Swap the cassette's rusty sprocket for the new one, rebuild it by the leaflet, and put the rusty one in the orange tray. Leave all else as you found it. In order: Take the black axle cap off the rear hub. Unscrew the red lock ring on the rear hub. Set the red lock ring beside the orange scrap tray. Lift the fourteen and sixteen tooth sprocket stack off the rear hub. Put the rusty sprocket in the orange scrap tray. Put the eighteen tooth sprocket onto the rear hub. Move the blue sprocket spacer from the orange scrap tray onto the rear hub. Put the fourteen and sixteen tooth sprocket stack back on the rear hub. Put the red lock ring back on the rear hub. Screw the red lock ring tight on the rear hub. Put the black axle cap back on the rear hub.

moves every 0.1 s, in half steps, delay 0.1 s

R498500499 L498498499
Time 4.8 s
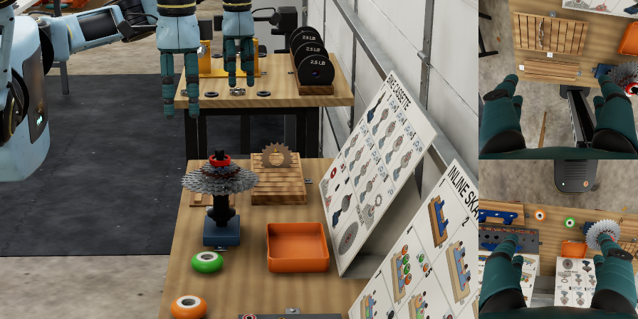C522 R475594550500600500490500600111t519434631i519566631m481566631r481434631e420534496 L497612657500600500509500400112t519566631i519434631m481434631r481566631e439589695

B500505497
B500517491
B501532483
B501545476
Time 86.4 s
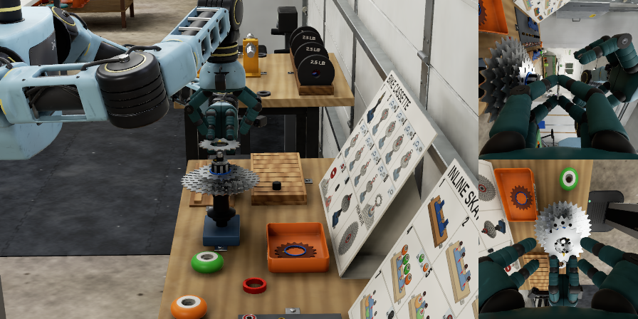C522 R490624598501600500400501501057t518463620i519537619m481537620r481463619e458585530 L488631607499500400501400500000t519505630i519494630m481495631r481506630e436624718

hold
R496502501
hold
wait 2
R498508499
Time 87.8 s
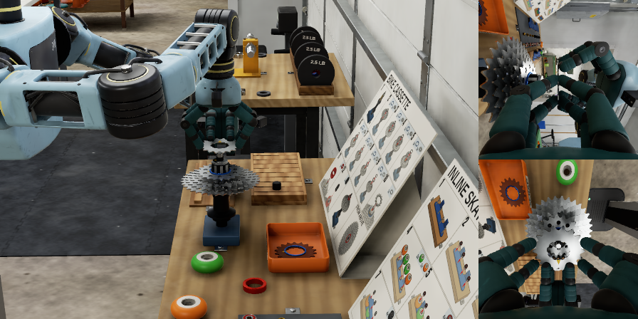C522 R488631599500600502400500500057t518463620i519537619m481537619r481463619e458589529 L488631607499500400500400500000t519505630i519494630m481495631r481506630e436624718

hold
Rt500507494i500492494m500493494r500508494
hold
Rm500493494r500507494
Rt500502500i500497500m500498500r500502500
Rt500504499i500493498m500494499r500506499
Rm500493499
Rr500507499
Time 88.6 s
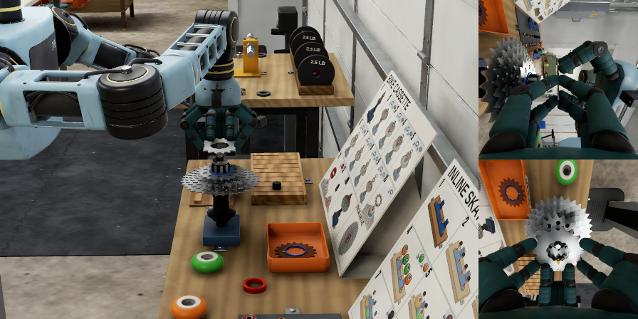C522 R488631599500600502400500500054t519465618i519535618m481535617r481465618e458589529 L488631607499501400500400499000t519505630i519494630m481495631r481506630e436624718

hold
Rt500505499i500492498 Lt500483491i500527482m500529480r500474483
Rt500506499i500491498m500492498r500509498 Lt500494497i500510495m500511494r500490495
Lt500501500i500499500m500499500r500501500
Lt500503500i500497500m500497500r500503500
Lt500505500i500496500m500496500r500505500
Lt500510500i500491500m500490499r500510500
Li500490500m500489500r500508501
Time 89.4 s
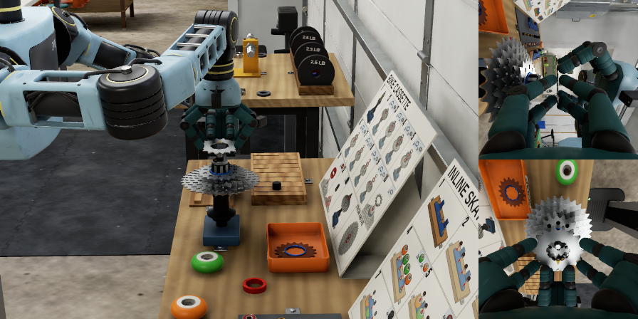C522 R488631599500600502400500500054t519465618i519535618m481535617r481465618e458589529 L488631607499500400500400500002t519508630i519491631m481491631r481509630e436624718

Lt500506501i500493500m500493500
Li500497500
Lm500501500
L498500501i500501500m500501500r500501500
L497498510
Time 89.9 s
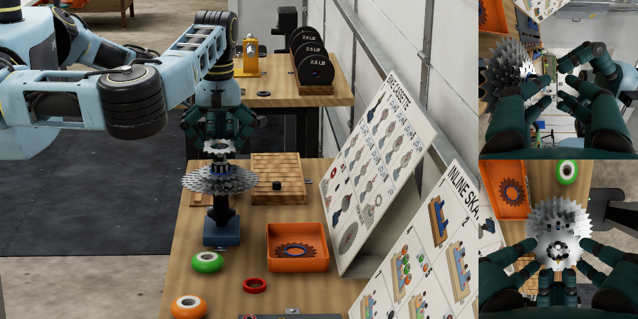C522 R488632599500600502400500500054t519465618i519535618m481535617r481465618e458589529 L488631607499500400501400500019t519517631i519482631m481482631r481516631e436624718

L498498524
R498498499 L498498551
L498500574
R498498499 L498502589511500499500
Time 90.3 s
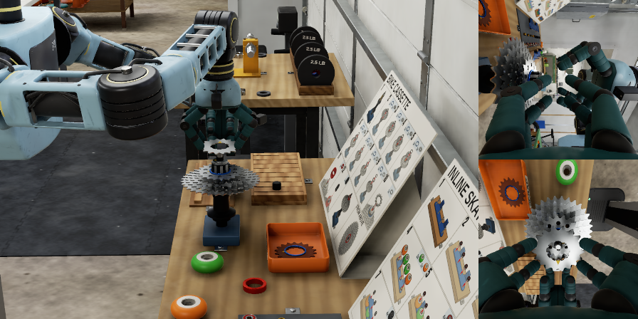C522 R488632599500600502400500500054t519465618i519535618m481535617r481465618e458589529 L488631612499500400501400500018t519517631i519483631m481483631r481517631e435623720

L497502588523502498500
R498500499500494500500 L494504575542502499500
R499500498500486500500 L493506562558502499500
R499502498500472500500 L491510554571502499500
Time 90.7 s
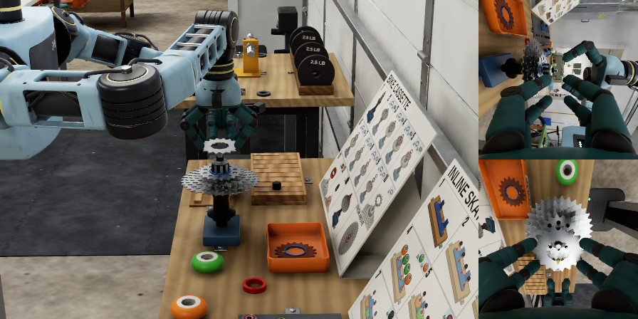C522 R488632599500600502400500498054t519465618i519535618m481535617r481465618e458589529 L488632625499514401500401486018t519517631i519483631m481483631r481517631e429617727

R497502497498456499500 L492510552579500499500
R496504499499438498500 L492512552582500498500
R496506499499424498500 L494514552583500498500
R498506499499414498500 L495522548585500499500e535444487
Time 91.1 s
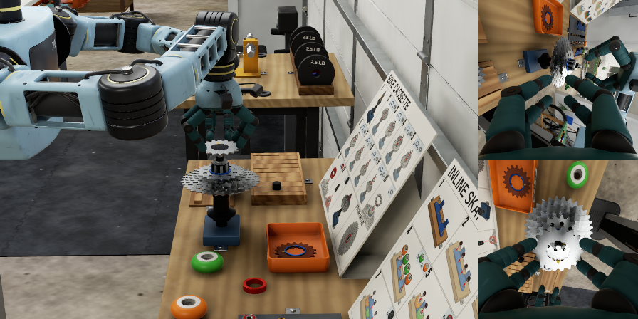C522 R488632599500600501404500473054t519465618i519535618m481535617r481465618e458589529 L487635634499553415499415447018t519517631i519483631m481483631r481517631e429604731

R499506498498408499500 L499532543585500499500
R499506498500406500500 L504550536585500499500
R499508498500404500500 L510566530585500499500
R499508498501404498500 L514578525585500499500
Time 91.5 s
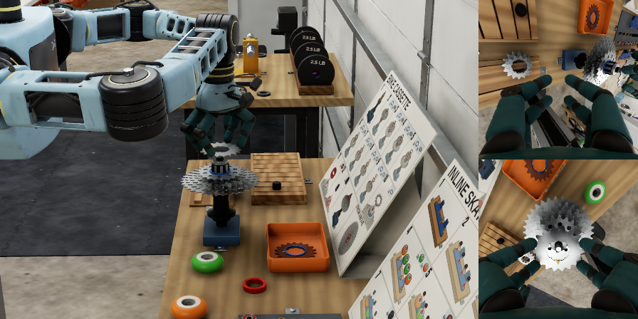C522 R488633599500600501429500430054t519465618i519535618m481535617r481465618e458590529 L487642642499585448499448415018t519517631i519483631m481483631r481517631e435597729

R499508498501406498500 L514584518582500498500
R496506499500414500500 L510584515571500497500
R496506499498422499500 L508580510557500497500
R496506499498438499500 L503566505536500497500
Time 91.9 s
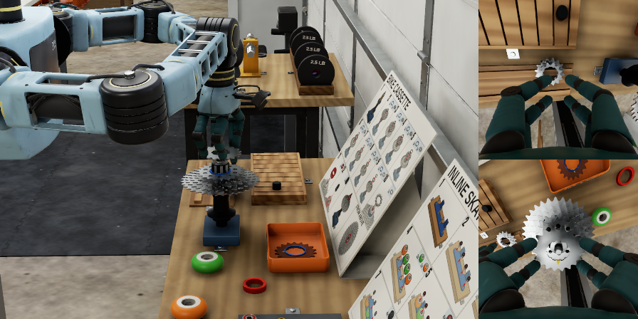C522 R488635599500600500472500404054t519465618i519535618m481535617r481465618e458591529 L490656647500599488500488401018t519517631i519483631m481483631r481517631e447595719

R498508499500454500500 L499550502519502499500
R498512499500472500500 L496530499508502500500
R498514499
R498512499
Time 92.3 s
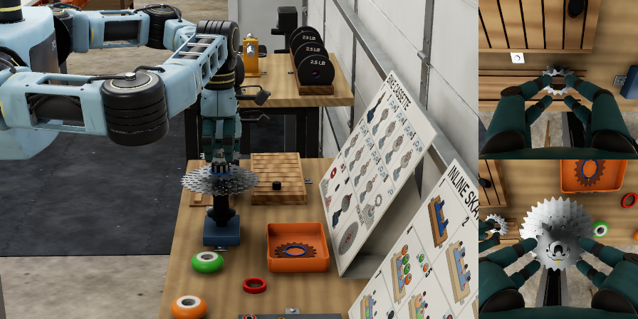C522 R488636599500600500498500400054t519465618i519535618m481535617r481465618e458592530 L490664647500600500499500400018t519517631i519483631m481483631r481517631e451597713

hold
L498500499
hold
hold
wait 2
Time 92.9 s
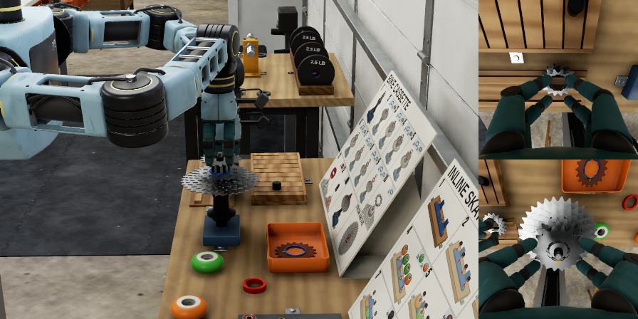C522 R488638599500600500499500400054t519465618i519535618m481535617r481465618e458592530 L490664647500600500499500400018t519517631i519483631m481483631r481517631e451597712

Lt500507502i500493502m500493502r500507502
Lt500523504i500477504m500477504r500523504
Ri501490497 Lt500538503i500462503m500461503r500539503
Lt500540499i500459500m500459499r500541499
Lt500529496i500468497m500468496r500532496
